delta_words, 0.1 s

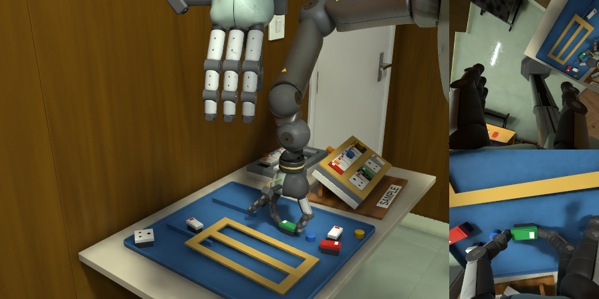R 146 564 975, -1 100 2, -74 -2 68, 41, tips 0 -29 145, 23 102 130, 0 29 146, -23 100 131. L 23 141 583, 0 100 0, 28 0 96, 126, tips 0 76 145, 23 -74 147, 0 -74 147, -23 -74 147. Base. Camera 598, -1 35 94, 100 2 0

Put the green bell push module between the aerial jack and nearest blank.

R up 4 close 16t500519494i500493505m500471490r500494505 B500500500
